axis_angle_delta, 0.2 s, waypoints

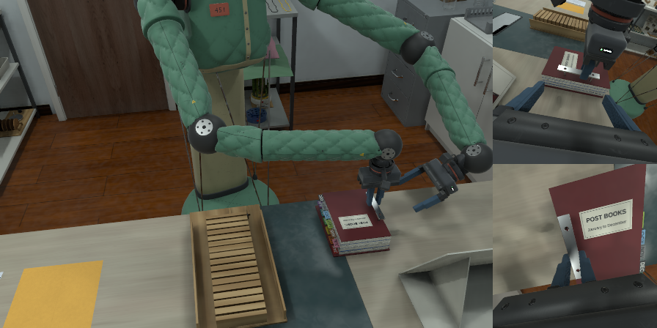R 809 197 92, 0 -1 -100, -26 -97 1, 17. L 857 283 127, -23 -81 -54, -96 27 0, 110. Base. Camera 1576 -504 1012, -74 28 -62, 38 92 -3

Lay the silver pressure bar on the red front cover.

right position: 0.0 0.1 -1.4; rotation: 0.99 -0.12 -0.01 0.8; gripper: 0.0
left position: 0.0 -0.1 0.0; rotation: 0.98 -0.17 -0.03 0.1
base: -0.1 0.0 0.0
